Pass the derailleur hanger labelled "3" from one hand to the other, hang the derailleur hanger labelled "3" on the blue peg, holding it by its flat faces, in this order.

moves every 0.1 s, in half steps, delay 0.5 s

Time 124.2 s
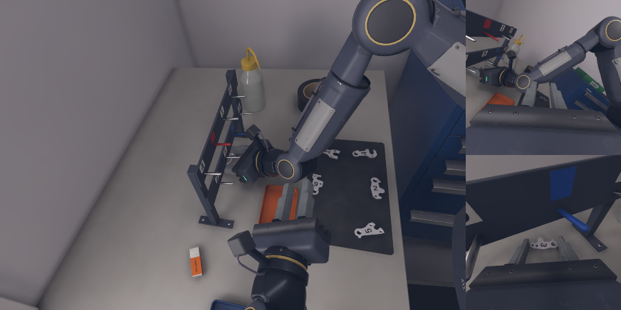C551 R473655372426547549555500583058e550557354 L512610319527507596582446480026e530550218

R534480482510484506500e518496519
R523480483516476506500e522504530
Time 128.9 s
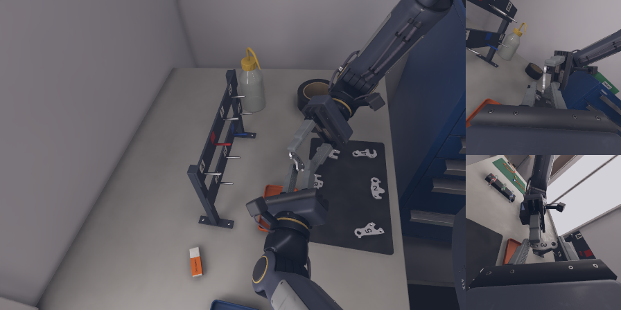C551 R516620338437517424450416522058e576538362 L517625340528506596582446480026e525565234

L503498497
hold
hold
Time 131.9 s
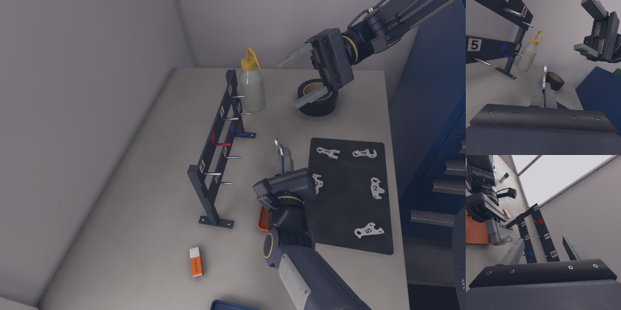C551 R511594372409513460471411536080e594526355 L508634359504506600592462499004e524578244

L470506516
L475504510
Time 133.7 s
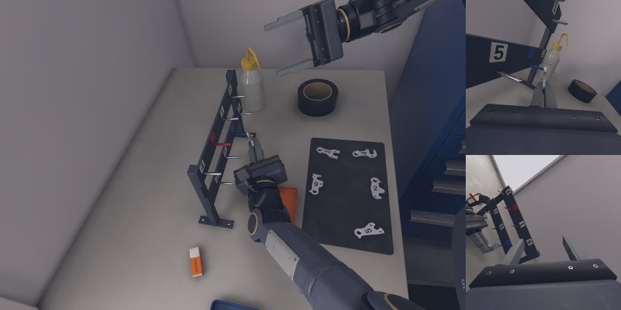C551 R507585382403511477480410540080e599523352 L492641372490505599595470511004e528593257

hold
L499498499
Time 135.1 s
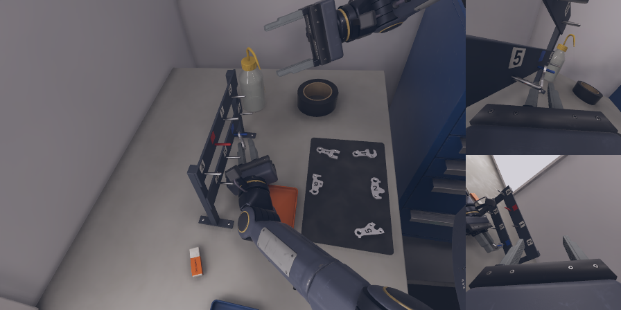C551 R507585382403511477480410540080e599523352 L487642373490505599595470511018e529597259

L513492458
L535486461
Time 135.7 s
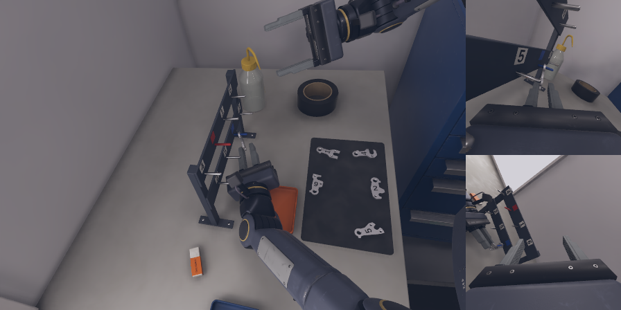C551 R507585382403511477480410540080e599523352 L488641367490505599595470511018e525591252

L543486482
L522492490
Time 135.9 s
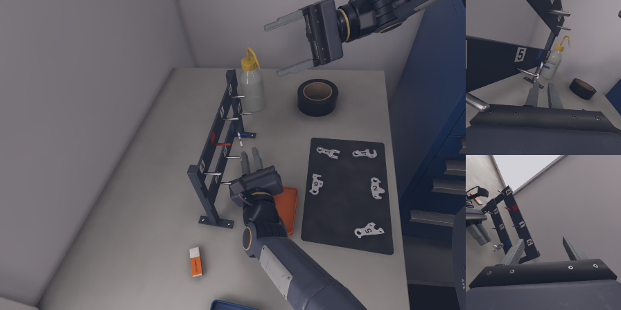C551 R507585382403511477480410540080e599523352 L493640363490505599595470511018e524586248

hold
hold
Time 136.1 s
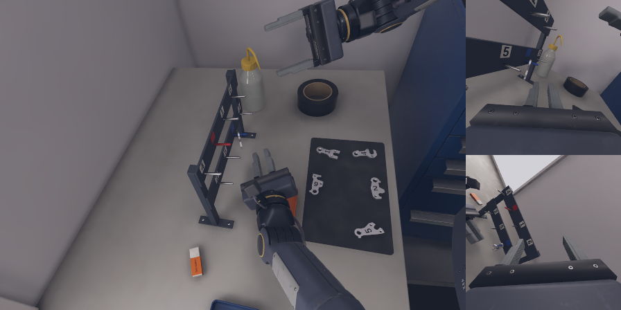C551 R507585382403511477480410540080e599523352 L500637359490505599595470511018e523581243

hold
hold
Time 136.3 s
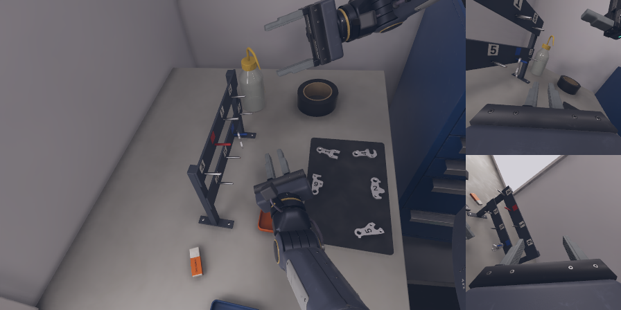C551 R507585382403511477480410540080e599523352 L505636357490505599595471511026e523579242

hold
hold
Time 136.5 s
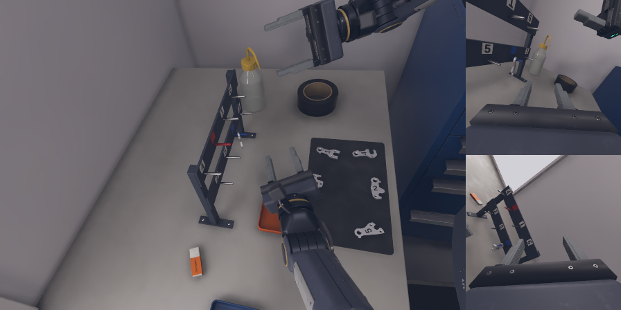C551 R507585382403511477480410540080e599523352 L508635356490505599595471511050e523578241

hold
hold
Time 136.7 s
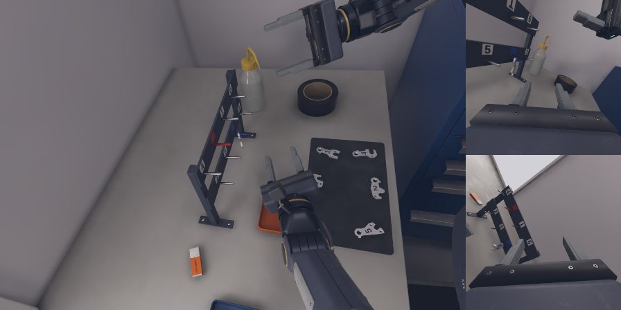C551 R507585382403511477480410540080e599523352 L507635356491505599595471510050e523578241

hold
hold
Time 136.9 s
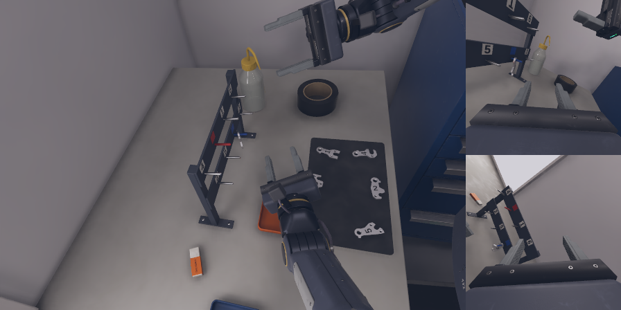C551 R507585382403511477480410540080e599523352 L507635356491505599595471510050e523578241

hold
hold
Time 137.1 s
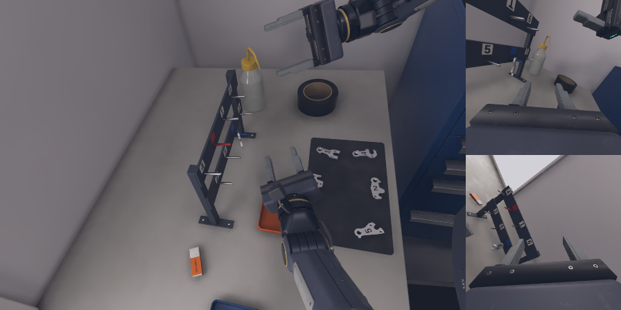C551 R507585382403511477480410540080e599523352 L507635356491505599595471510050e523578241

hold
hold
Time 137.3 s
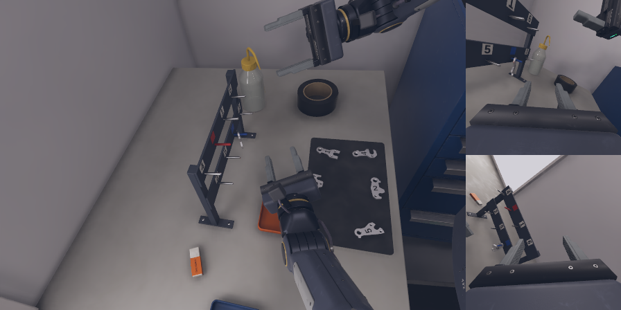C551 R507585382403511477480410540080e599523352 L507635356491505599595471510050e523578241

done
